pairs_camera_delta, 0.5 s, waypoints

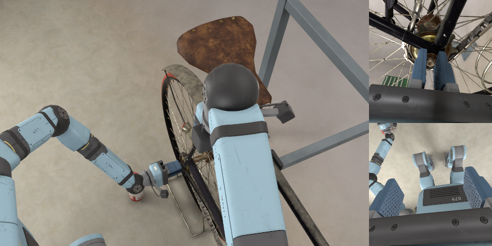R 58 54 696, -3 56 83, 42 76 -50, 94. L -28 170 1551, 91 -33 26, 2 64 77, 15. Camera 1751, 3 -56 -83

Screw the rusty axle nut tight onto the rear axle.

R: position x=+0 y=+0 z=+0 | L: position x=+0 y=-1 z=+0 rotation rx=+57.1 ry=-20.9 rz=+16.0 grip=-15
